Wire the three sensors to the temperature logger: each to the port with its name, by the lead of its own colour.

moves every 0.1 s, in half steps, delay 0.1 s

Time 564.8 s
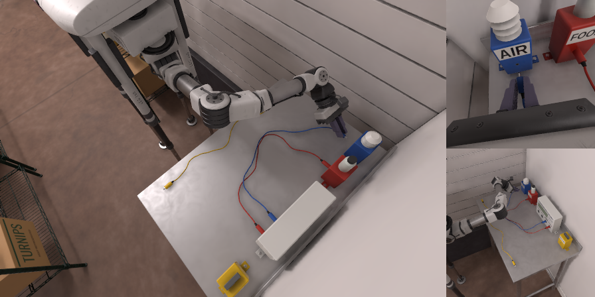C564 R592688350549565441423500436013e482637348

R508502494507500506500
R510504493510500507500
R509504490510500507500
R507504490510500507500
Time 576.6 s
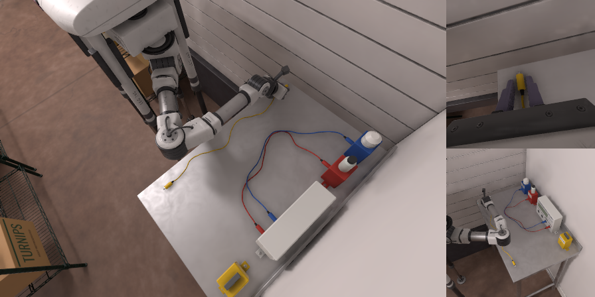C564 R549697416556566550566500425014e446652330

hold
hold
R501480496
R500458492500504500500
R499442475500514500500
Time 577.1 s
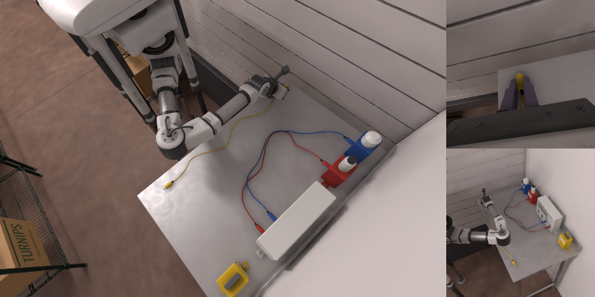C564 R549694415556566550566500425013e445650330

R497440460500522500500
R496444439498530499500
R494452424500536500500
R493462415500538500500
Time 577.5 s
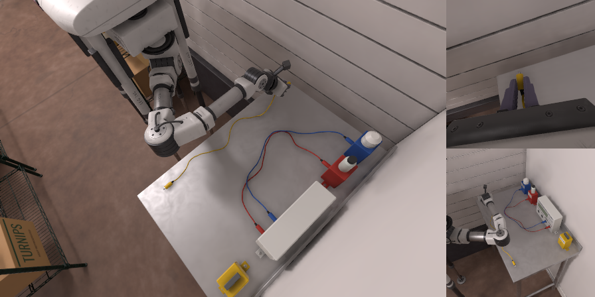C564 R549683406564566539552500415013e437642330

R490470410500538500500
R491478406498540499500
R490482404498540499500
R490488404500540500500
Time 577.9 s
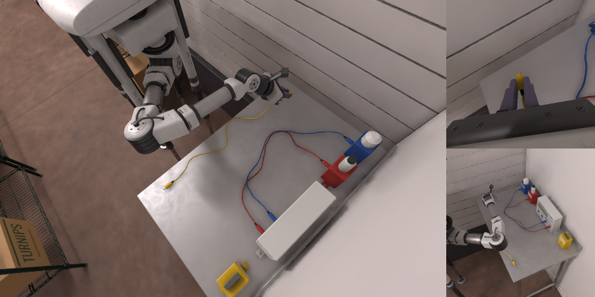C564 R547677387572566520527500404013e425637331

R488490403500538500500
R486494403498538499500
R486494403498538499500e467488507
R486498403500540500500e473488507
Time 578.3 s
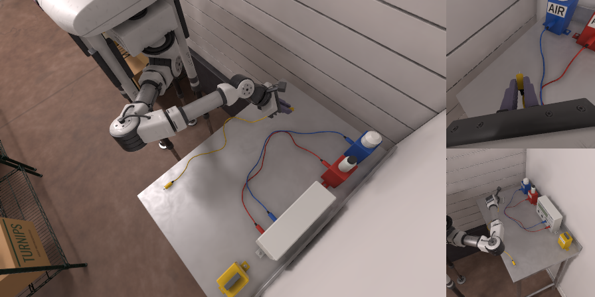C564 R544675367575566500500500400013e417635332

R486498403500540500500
R486502403498540499500
R485502404498538499500
R485504404500538500500
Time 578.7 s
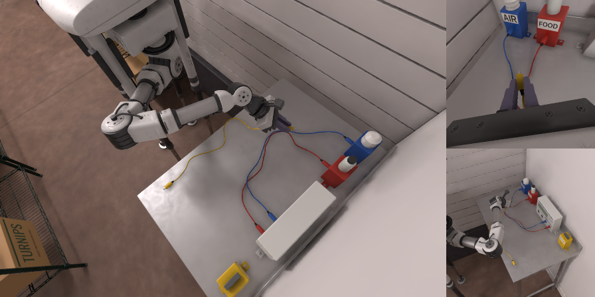C564 R542675347572566479473500404013e413634333

R485506404500538500500
R486510403498540501500e506496500
R487514405498540501500e513498497
R489516407498540499500e518500497
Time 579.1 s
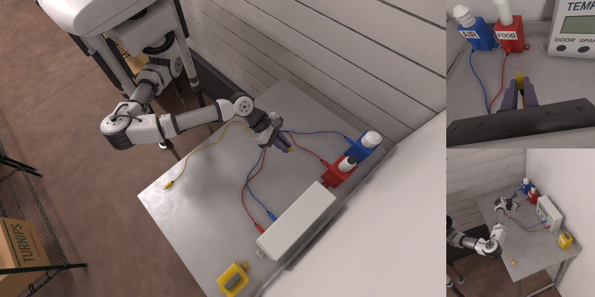C564 R539677327564566461448500415013e414634332

R489522412500538500500
R494530419500534500500
R499536429500528500500
R505540445498518499500
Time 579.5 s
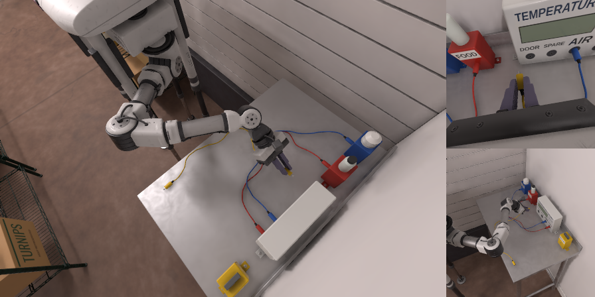C564 R538682310552566446428500431013e419637331

R508538463
R507524483
R504508495500500500500
R500500500
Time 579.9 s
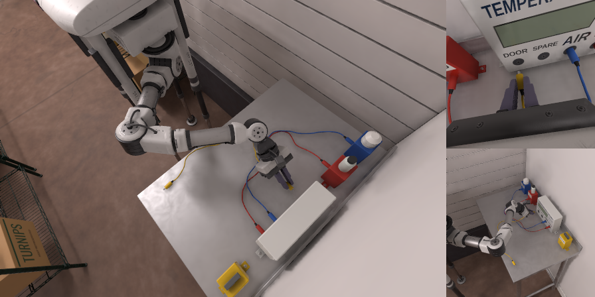C564 R539688303549566443424500435013e421641330

hold
R501500498
R507502491500502500500
R511504482
R514504481500502500500
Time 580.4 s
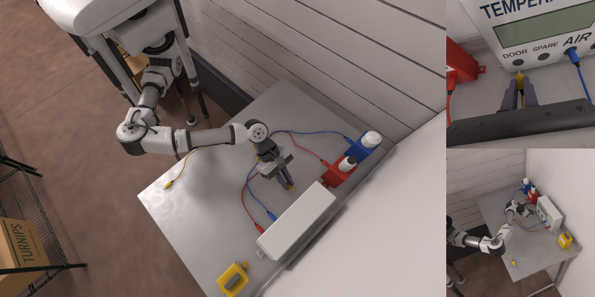C564 R540688302548566442423500436013e422641330

R511502484
R510500486
R510500488
R510500488
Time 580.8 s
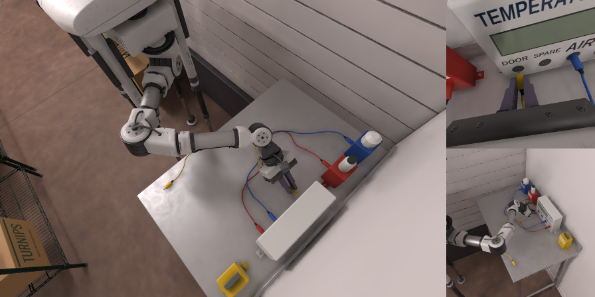C564 R542689299548566442423500436013e425642330

R511500489
R513500485
R514500481
R514500481
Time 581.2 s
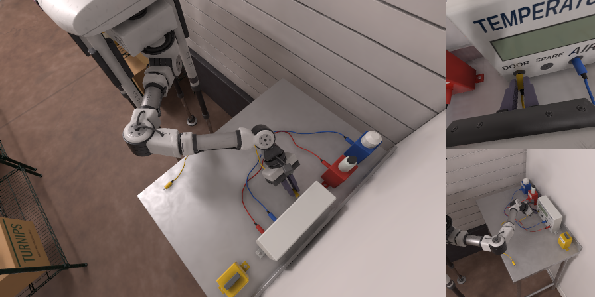C564 R543689297547567443423500436013e426642330

R513500483
hold
hold
R504500495e502496501
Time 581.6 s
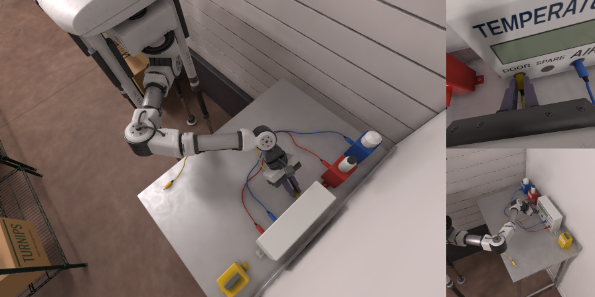C564 R544689296547568443423500436013e427642330

R498500501
R497500503
hold
hold
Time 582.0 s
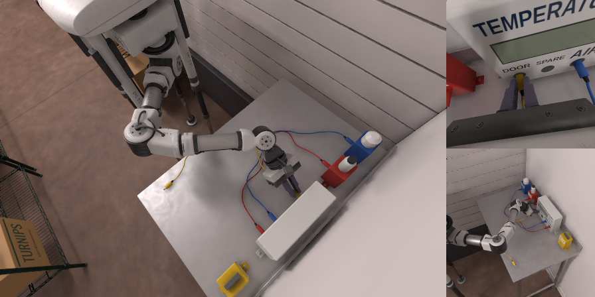C564 R544689296548566442423500436013e426642330

R500500500500500500500
hold
hold
hold
R499500502500500500527
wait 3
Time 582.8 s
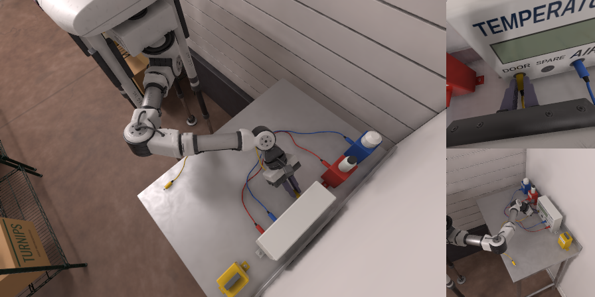C564 R544689297548566442423500436021e426642330

hold
hold
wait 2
R488484507
R473466515500504500500
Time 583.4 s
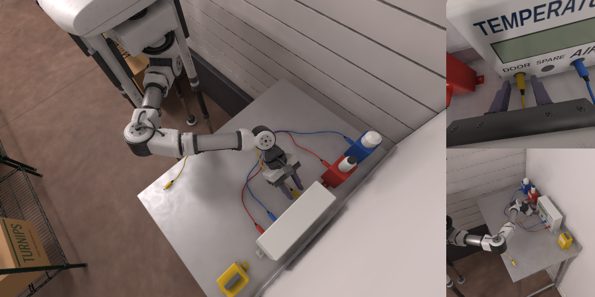C564 R544689297548566442423500436040e425641330

R453456520500510500500
R440458523500520500500
R424466520500528500500
R414472517499536502500
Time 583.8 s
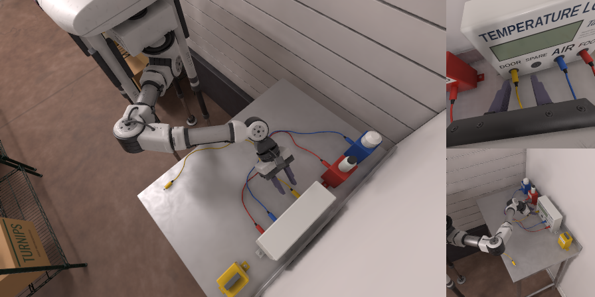C564 R534681301542566438417500444040e418635332

R406478515500538500500e465466515
R404482517500540500500
R402488516500540500500
R403492514500540500500
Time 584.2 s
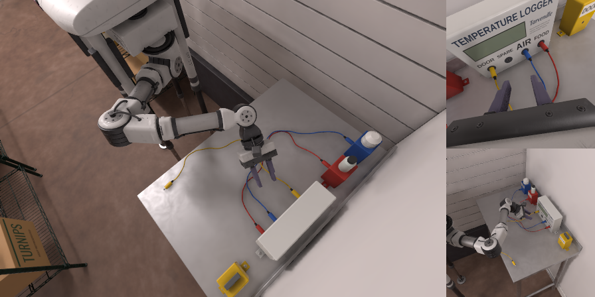C564 R515676304525566429406500467040e410629334

R401496514502540501500
R400496516502540501500
R400498516499540502500
R400500516499542502500
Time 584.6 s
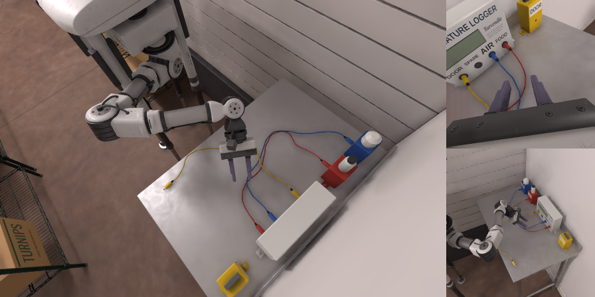C564 R494675307505566425400500494040e402627338

R400502516500542500500
R400502516500540500500
R400504516500540500500
R400506516499540502500
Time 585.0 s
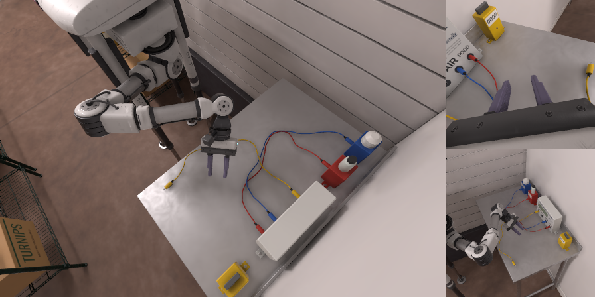C564 R474676310484566427402500522040e394626341

R402510516501540502500e460490524
R402512516502540501500e463464535
R403516514500540500500e463466537
R403518512500540500500
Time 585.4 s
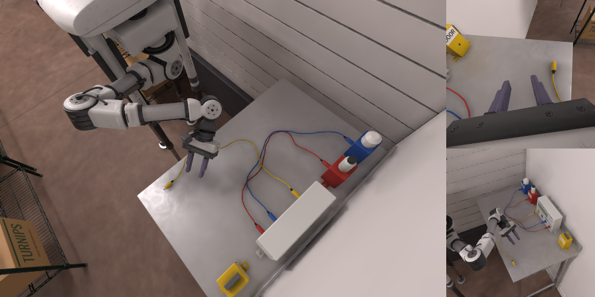C564 R457678313467566433410500545040e388623346

R411526506500536500500
R423530501500530500500
R439534495499520502500
R457534490
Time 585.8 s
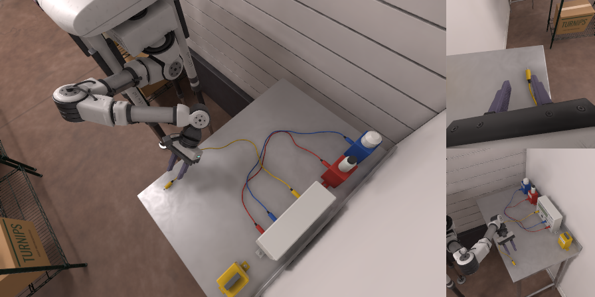C564 R437683314450566444426500567040e378624352

R477522492
hold
hold
hold
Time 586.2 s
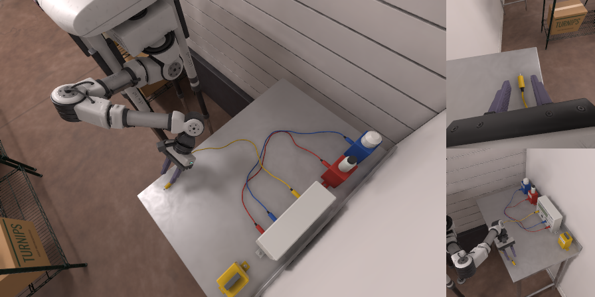C564 R433687313448566445427500568040e376625353

hold
R496518493
R492536485
R490546483
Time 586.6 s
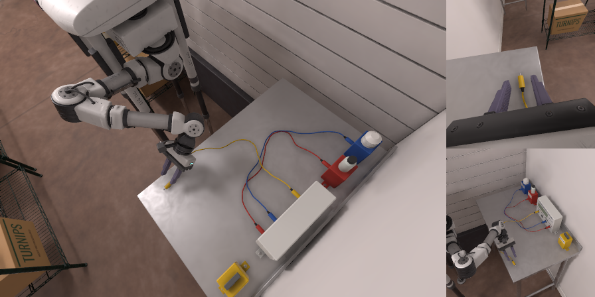C564 R432690311448566445427500568040e376627352

R491542487
R492532492501500498500
R495524495
R497512497
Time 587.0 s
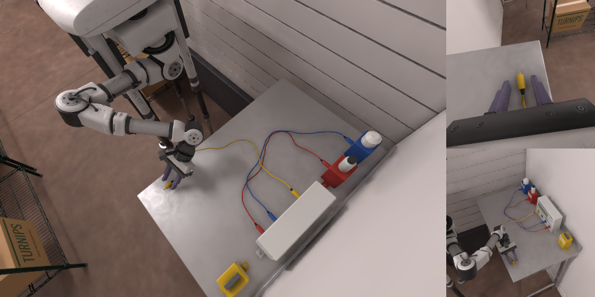C564 R430697309449566446427500569040e375630351

hold
R500502500500500500461
hold
hold
R500502500502500501500
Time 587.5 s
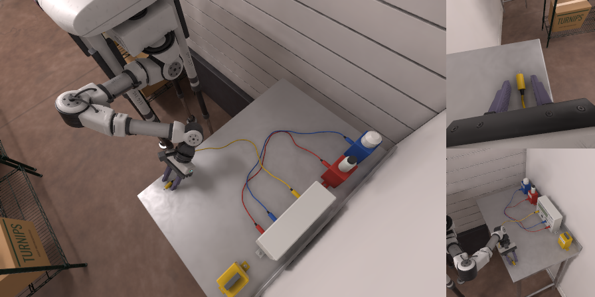C564 R430698309449566445427501569040e375630351

hold
hold
R498502499
hold
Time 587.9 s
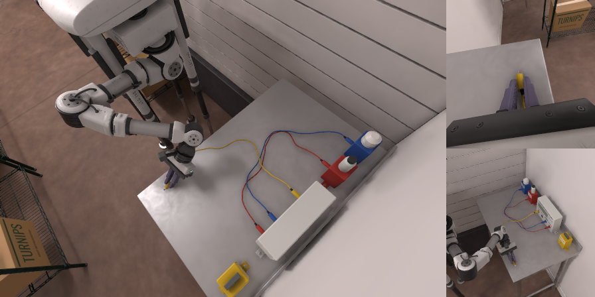C564 R431698309449566446427500569013e376630351

hold
R501480496500498500500
R504458493500492500500
R510442486500482500500
R517442478500474500500
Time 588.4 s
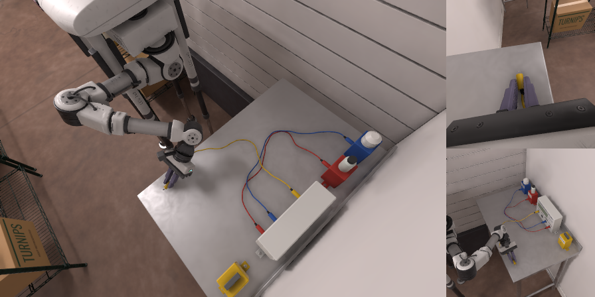C564 R431693308451567444425500566013e374626354

R525444463500466500500
R532450451500462500500
R541458443500458500500e481518509
R544468440500458500500e481536501
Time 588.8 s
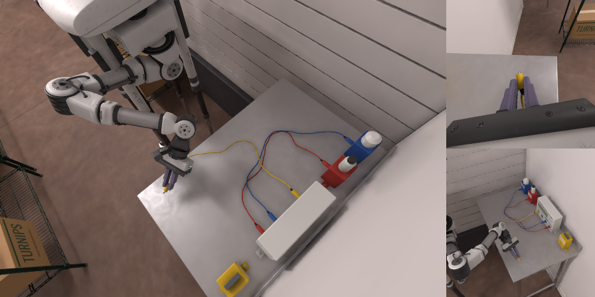C564 R436683302463566435413500549013e372622358

R547476436500460500500
R547482434500460500500
R549488435501458498500
R549494435501458498500
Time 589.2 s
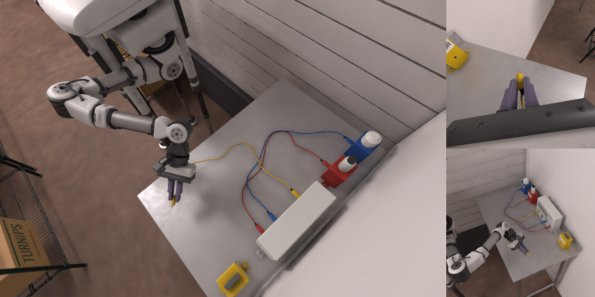C564 R446676287485567427402499519013e369628357

R549496435498458499500
R551500435498458499500
R549504437500460500500
R549506437501460498500
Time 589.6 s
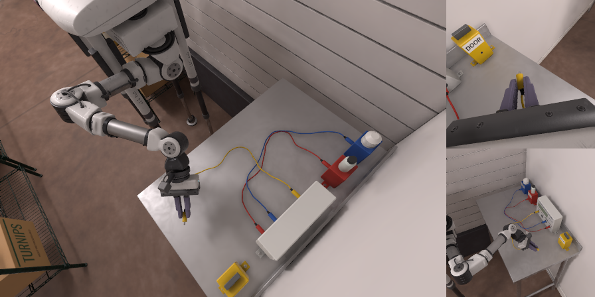C564 R457675274508566425401499489013e370633354

R550510439501458498500
R550514439500458500500e519522476
R550522441500460500500e524522474
R547528445500460500500
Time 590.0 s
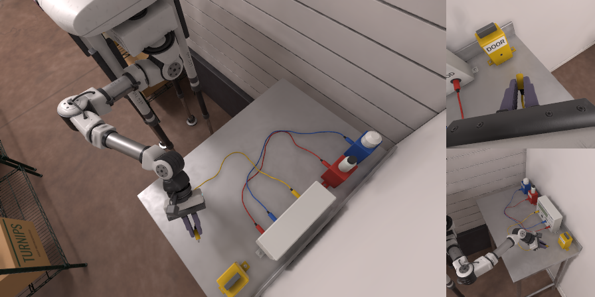C564 R467677261528566431408499461013e375638349

R543534452502462499500
R539536459502466499500
R532542467500476500500
R525542476498486499500
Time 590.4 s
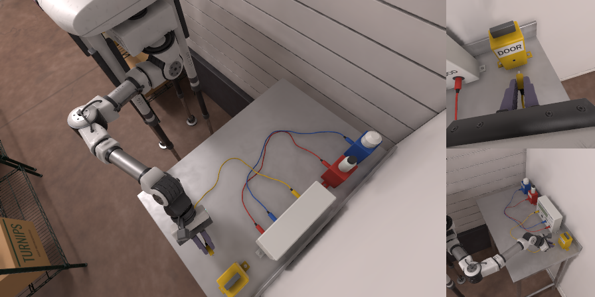C564 R475684252545567441420500440013e380645344

R514528487
R504510495
hold
hold
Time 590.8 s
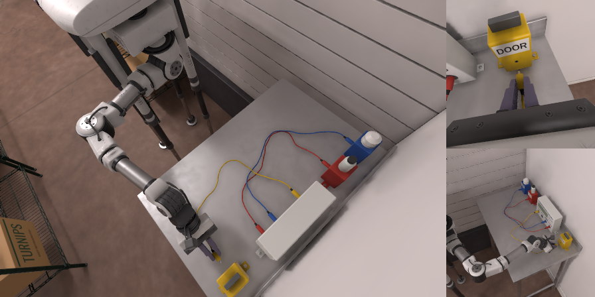C564 R477688249547566442423500437013e382648343

R508498492501498502500
R517498484501496502500
R517498482
R513500485
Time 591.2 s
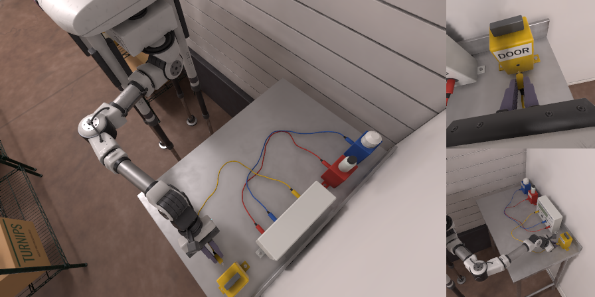C564 R480688247548567443424499435013e385648341

R510498486
R510500488
R510500488
R511500489
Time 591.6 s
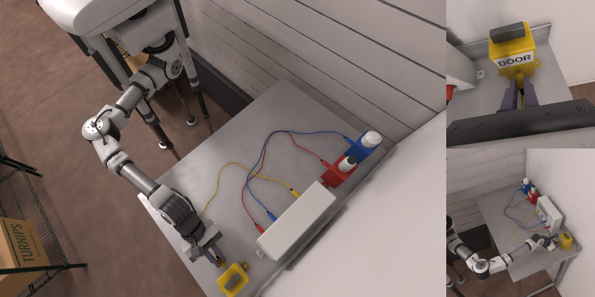C564 R482688244548567443424500435013e388648339

R514498487
R519498483
R519496485
R519498485
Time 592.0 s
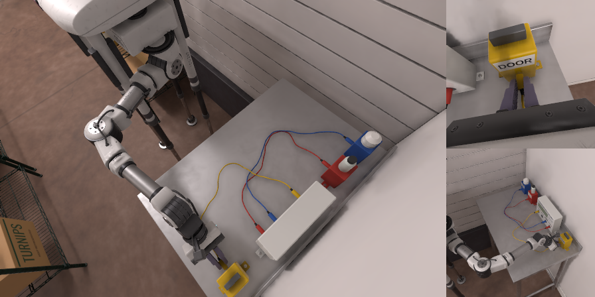C564 R483688243547569444423500436013e390648338

hold
hold
R505498495
R498498501
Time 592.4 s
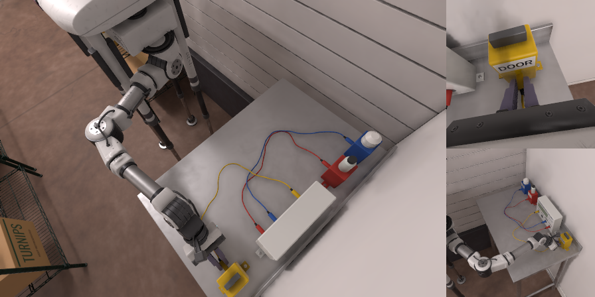C564 R483688243547568444423499436013e391648338

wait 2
R499496502
hold
R499496502500500500527
hold
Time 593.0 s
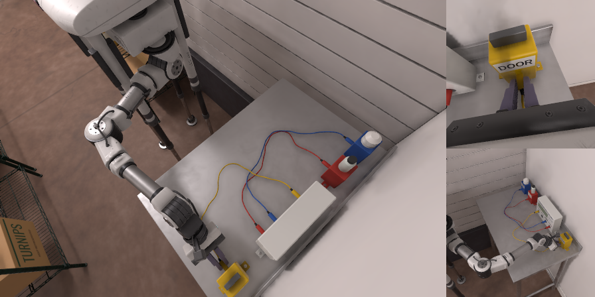C564 R483688243547567443424499436013e390649338

hold
hold
hold
hold
R500502500
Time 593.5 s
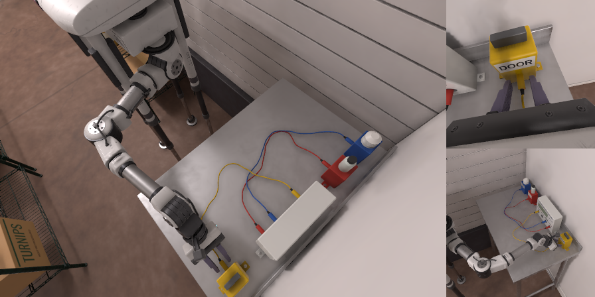C564 R483688243548567443424499436040e389648338

hold
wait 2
R493484509
R485466517
R476448526
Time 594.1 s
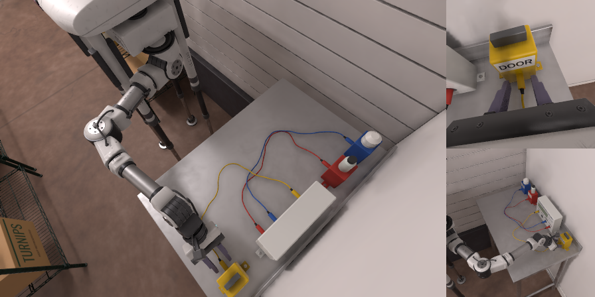C564 R482686244548567443424499436040e388647339

R470442533
R461434541
R457428548501500498500
R457432550
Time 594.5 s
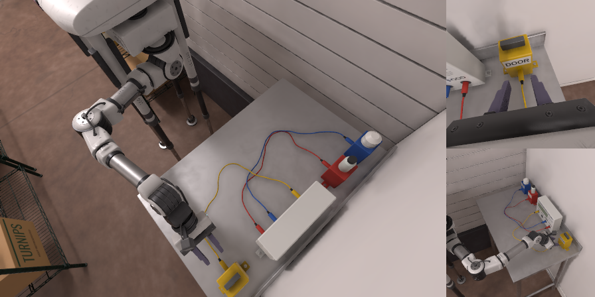C564 R475674252547567443424499436040e379640346

R460442545
R467454536
R475464530
R484480518
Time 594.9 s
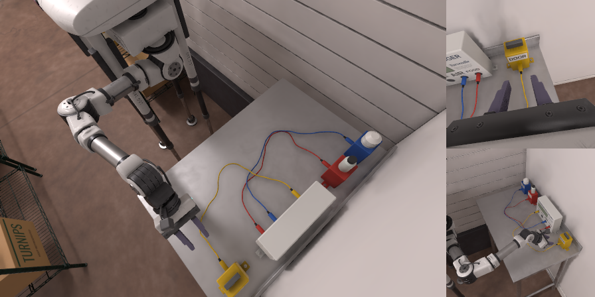C564 R468662260548567443424500436040e371635353

hold
hold
hold
hold
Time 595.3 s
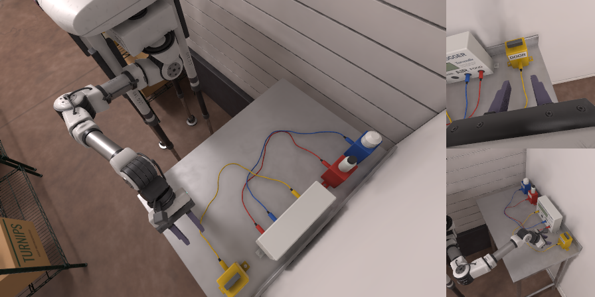C564 R466661262548567443424500435040e371634354

hold
hold
hold
hold
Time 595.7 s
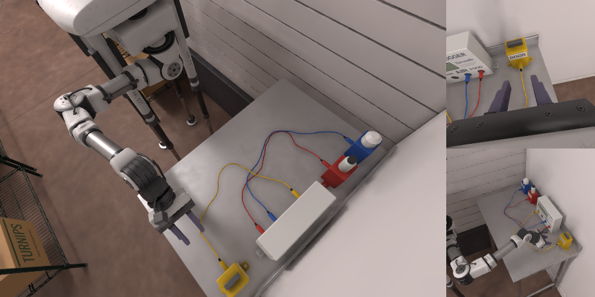C564 R466661262548567443424500435040e371634354

hold
hold
hold
hold
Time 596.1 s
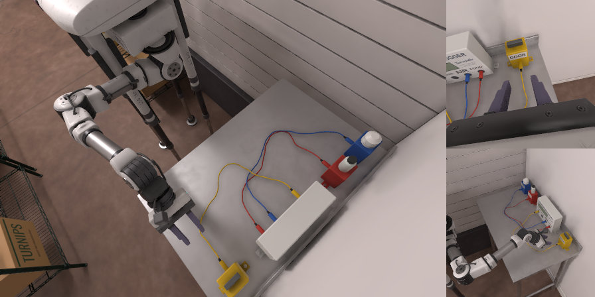C564 R466661262548567443424500435040e371634354

done
